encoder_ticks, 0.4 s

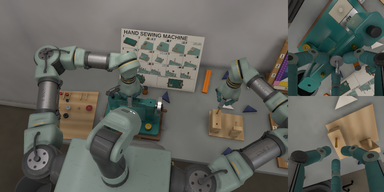R joints 94 61 -93 99 -124 109 -31, 486 -375 157, 0 0 -100, -82 -57 -1, 22, tips 0 -19 146, 17 10 146, -16 9 146. L joints 96 21 -89 112 -120 111 126, 421 41 191, 0 1 -100, 32 95 1, 28, tips 0 22 132, 19 -11 133, -19 -11 132. Torso joints 409. Base. Camera -129 -91 1047, 56 7 -83, 14 -99 1
3112,2743,993,3178,642,3288,1691,22,0,-19,146,17,10,146,-16,9,146,3143,2287,1034,3319,685,3311,3481,28,0,22,132,19,-11,133,-19,-11,132,409,0,0,2048

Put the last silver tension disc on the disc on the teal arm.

3112,2743,994,3178,642,3288,1691,22,0,-19,146,16,10,146,-15,9,146,3184,2286,1053,3306,718,3339,3460,28,0,22,132,19,-11,133,-19,-11,133,409,0,0,2048
